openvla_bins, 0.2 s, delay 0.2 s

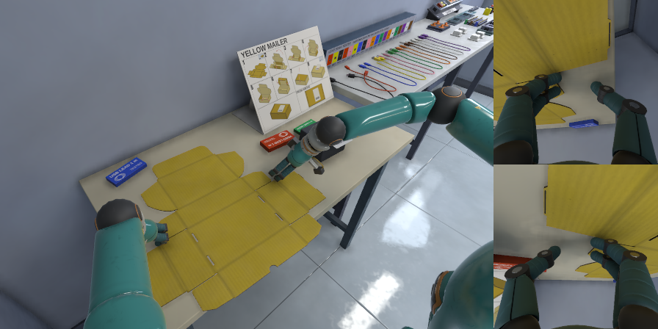R 104 13 895, -45 41 79, -55 58 -61, 45, tips 0 -32 145, 12 30 147, -12 30 147. L -252 190 706, -13 40 91, -96 19 -22, 44, tips 0 32 145, 12 -29 146, -12 -31 146. Base. Camera 1444, 0 -73 -68

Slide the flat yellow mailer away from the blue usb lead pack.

139 136 121 127 125 125 92 128 128 128 128 128 128 128 128 128 143 139 116 128 126 126 96 128 128 128 128 128 128 128 128 128 128 128 128
